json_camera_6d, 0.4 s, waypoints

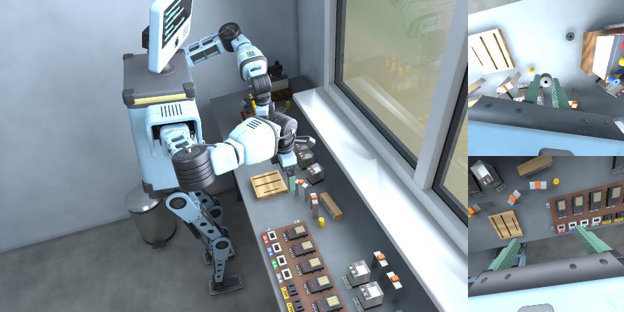R 173 64 1213, 15 74 66, 23 62 -75, 110. L 136 -129 1560, 16 75 65, 19 -67 72, 23. Base. Camera 1113, -15 -74 -65
{"right": {"position": [0.173, 0.064, 1.213], "rotation": [0.962, -0.263, 0.071, 0.225, 0.623, -0.749], "gripper": 0.110}, "left": {"position": [0.136, -0.129, 1.560], "rotation": [-0.969, -0.013, 0.248, 0.194, -0.666, 0.721], "gripper": 0.023}, "base": [0.000, 0.000, 0.000]}

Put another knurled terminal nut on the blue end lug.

{"right": {"position": [0.173, 0.063, 1.212], "rotation": [0.960, -0.272, 0.062, 0.225, 0.625, -0.748], "gripper": 0.110}, "left": {"position": [0.157, -0.236, 1.614], "rotation": [-0.888, 0.394, -0.239, -0.434, -0.540, 0.721], "gripper": 0.000}, "base": [0.000, 0.000, 0.000]}
